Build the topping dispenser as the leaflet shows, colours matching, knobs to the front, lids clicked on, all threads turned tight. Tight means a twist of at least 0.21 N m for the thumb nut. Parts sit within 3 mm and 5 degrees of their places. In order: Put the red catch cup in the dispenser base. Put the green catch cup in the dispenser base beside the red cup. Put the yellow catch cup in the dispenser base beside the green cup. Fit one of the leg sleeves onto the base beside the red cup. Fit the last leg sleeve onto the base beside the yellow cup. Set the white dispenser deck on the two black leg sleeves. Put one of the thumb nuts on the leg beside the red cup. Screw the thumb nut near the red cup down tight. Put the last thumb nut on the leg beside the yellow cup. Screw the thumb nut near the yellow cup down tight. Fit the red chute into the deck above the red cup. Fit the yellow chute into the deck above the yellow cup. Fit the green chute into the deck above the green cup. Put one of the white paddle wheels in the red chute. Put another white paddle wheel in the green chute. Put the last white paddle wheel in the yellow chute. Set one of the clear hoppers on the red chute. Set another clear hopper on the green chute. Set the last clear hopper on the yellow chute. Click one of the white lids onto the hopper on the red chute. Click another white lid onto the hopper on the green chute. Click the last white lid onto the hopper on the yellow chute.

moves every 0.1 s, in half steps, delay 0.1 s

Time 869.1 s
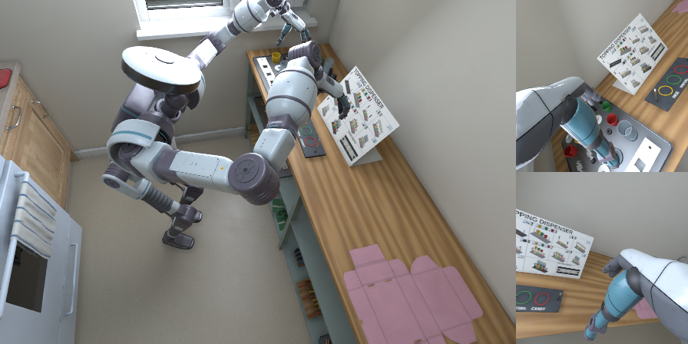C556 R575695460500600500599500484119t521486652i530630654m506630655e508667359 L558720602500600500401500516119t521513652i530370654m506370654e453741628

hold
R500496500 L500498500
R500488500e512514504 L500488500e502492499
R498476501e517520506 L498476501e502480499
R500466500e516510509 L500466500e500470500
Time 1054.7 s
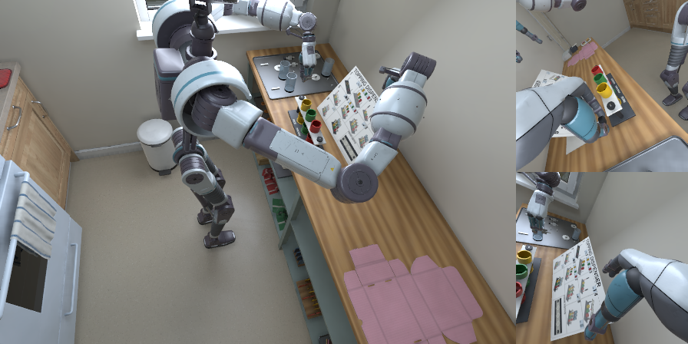C556 R642696483500600500534500594119t521486652i530630654m506630655e582682368 L574741565500600501476499597004t521459653i524424654m509445579e468685631

L505492386e550512480
L505494386497502499500e554512479
L505492386
L505494386
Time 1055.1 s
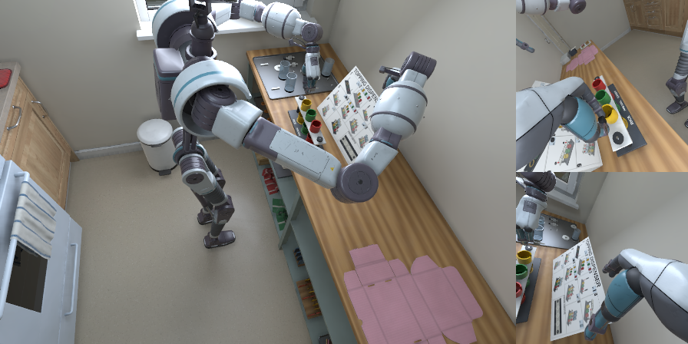C556 R642695483500600500534500594119t521486652i530630654m506630655e582681368 L576739541500600500476499597004t521459653i524424654m509445579e479687627

L505492386
L503492387499502498500e568508465
L503496387e570508460
L504506389e570514454
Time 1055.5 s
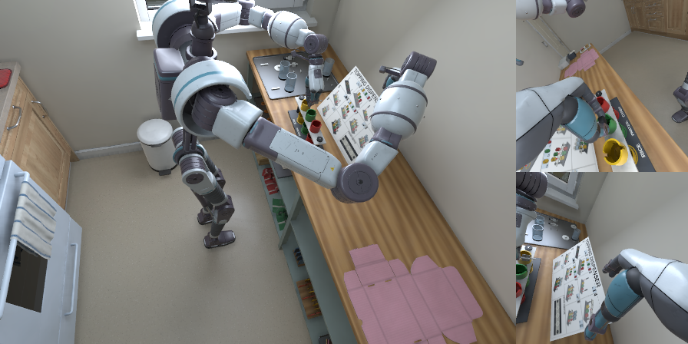C556 R643695483500600500534500594119t521486652i530630654m506630655e582682368 L576738517500600500477499597004t521459653i524424654m509445579e493689621

L505522397498502501500e563522452
L502536428
L503538463
L499526487
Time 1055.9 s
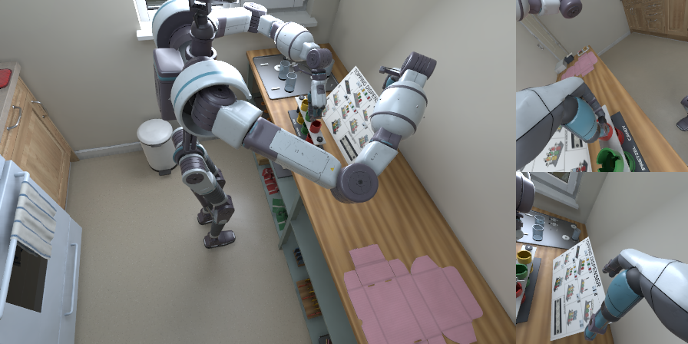C556 R643695483500600500534500594119t521486652i530630654m506630655e582682368 L577742496499600500478499598004t521459653i524424654m509445579e506693611

hold
hold
hold
hold
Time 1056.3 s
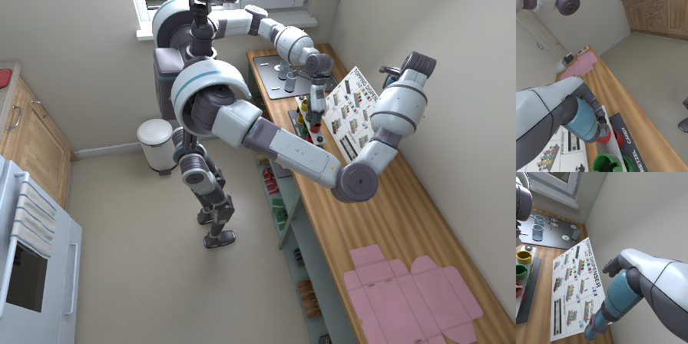C556 R642695483500600500534500594119t521486652i530630654m506630655e582681368 L577745494500600500478500598004t521459653i524424654m509445579e507695610

hold
hold
hold
hold
L500498500
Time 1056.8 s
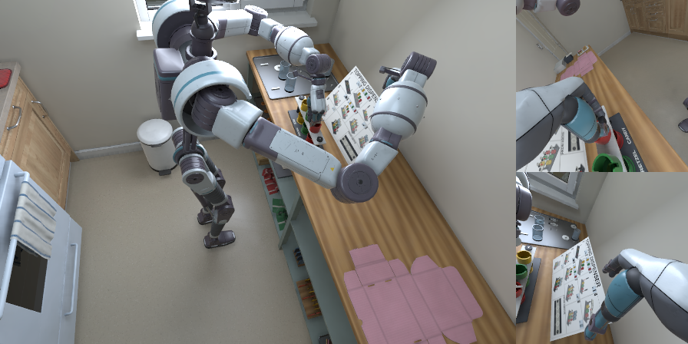C556 R642695483500600500534500594119t521486652i530630654m506630655e582682368 L577745494500600500478500598004t521459653i524424654m509445579e507695610

hold
hold
L498510501500496500500
L494520502499494498500
